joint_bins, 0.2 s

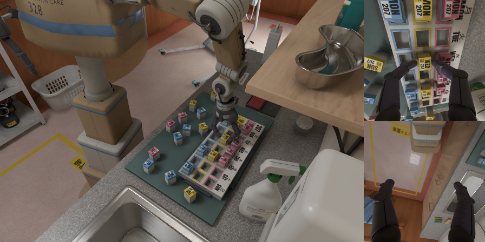R joints 116 -6 -89 100 -84 25 107, 283 -12 1274, 0 0 -100, 0 100 0, 126, tips 0 -74 146, 0 74 147. L joints 102 64 142 104 26 -16 5, 54 610 973, 3 14 -99, 24 96 14, 30, tips 0 24 146, 0 -23 146. Torso joints 742. Base. Camera 671 660 1640, -67 -25 -70, -35 94 1

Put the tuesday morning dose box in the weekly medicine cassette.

128 128 128 128 128 128 128 255 128 128 128 128 128 128 138 120 110 136 138 128 127 64 128 129 128 128 127 128 128 128 128 128
